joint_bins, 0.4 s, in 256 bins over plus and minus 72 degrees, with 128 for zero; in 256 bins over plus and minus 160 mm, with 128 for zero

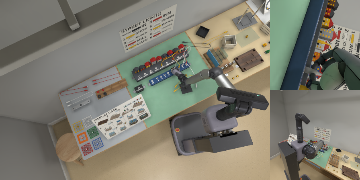R joints 89 -11 30 81 2 64 -89, 568 100 42, 80 -28 -53, 46 85 25, 2, tips 10 27 91, 16 45 93, 5 38 52, -8 37 46. Torso joints 823. Base. Camera -28 440 1687, 28 3 -96, -21 -97 -9

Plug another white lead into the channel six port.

131 128 129 131 129 128 127 46 129 122 128 127 138 127 128 127 132 128 127 131 128 128 128 128
